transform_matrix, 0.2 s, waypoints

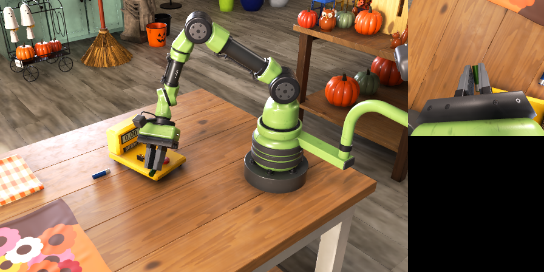R 319 -128 100, 51 35 -78, 57 -82 0, 13. Camera 790 691 737, -53 -68 -51, -79 61 -1
matrix: 0.647 0.568 0.510 0.319 0.445 -0.823 0.353 -0.128 0.620 -0.001 -0.785 0.100; gripper: 0.013

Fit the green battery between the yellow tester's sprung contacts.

matrix: 0.736 0.416 0.534 0.297 0.334 -0.909 0.248 -0.173 0.589 -0.004 -0.808 0.101; gripper: 0.000
